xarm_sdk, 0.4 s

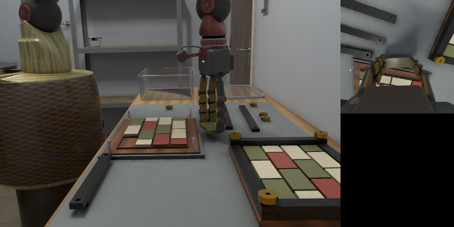R 457 -420 56, 1 -1 -100, -5 -100 1, 75. Camera 140 -1132 268, 26 93 -24, 96 -28 -3
arm.set_servo_cartesian([457.1, -419.6, 55.9, 179.6, -0.4, -2.9])
arm.set_gripper_position(481)

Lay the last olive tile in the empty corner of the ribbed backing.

arm.set_servo_cartesian([372.5, -423.6, 91.3, 179.9, -0.3, -8.8])
arm.set_gripper_position(398)
